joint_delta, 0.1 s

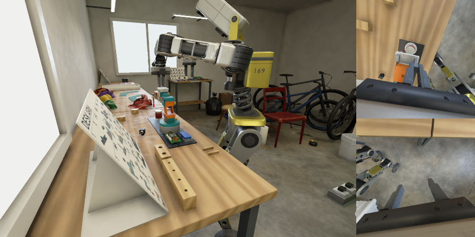R joints 90 86 -68 117 -80 109 -15, 330 -390 267, 0 0 -100, 74 -68 0, 64. L joints 101 -2 -96 69 -78 88 14, 461 -71 215, 0 0 -100, -83 -56 0, 11. Torso joints 437. Base. Camera 145 938 352, 19 -93 -32, -98 -20 -1

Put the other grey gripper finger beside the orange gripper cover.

L494500496502496495501489
